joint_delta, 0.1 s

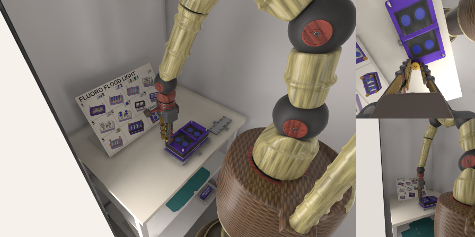R joints 10 9 41 108 1 21 118, 455 -73 100, 0 0 -100, -78 62 0, 26. Torso joints 345. Base. Camera 166 514 775, 29 -70 -66, -93 -38 0

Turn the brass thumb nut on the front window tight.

R499500500500498501494507 B500500500
